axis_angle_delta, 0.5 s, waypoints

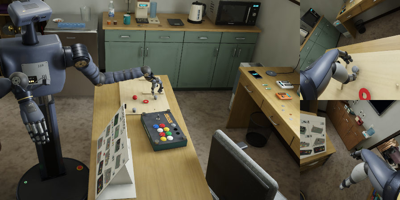R 499 -34 353, 0 0 -100, 97 26 0, 96, tips 15 -12 123, 21 106 124, 4 106 125, -13 107 122, -28 104 102. L -28 771 70, 0 0 -100, 28 -96 0, 41, tips 15 -18 124, 24 -74 125, 6 -75 125, -10 -40 66, -22 -39 60. Base. Camera 1470 -32 1130, -74 38 -55, 41 91 7

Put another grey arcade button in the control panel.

right position: 0.1 0.0 0.0; thumb: 0.0 0.0 0.0
left position: -0.5 0.1 -1.4; rotation: 0.68 0.59 0.44 0.4; gripper: 4.0; thumb: 0.0 -0.2 0.0; index: 0.0 0.2 0.0; middle: 0.0 0.2 0.0; ring: 0.0 0.0 0.0; little: 0.0 0.0 -0.1
base: 0.0 0.0 0.0
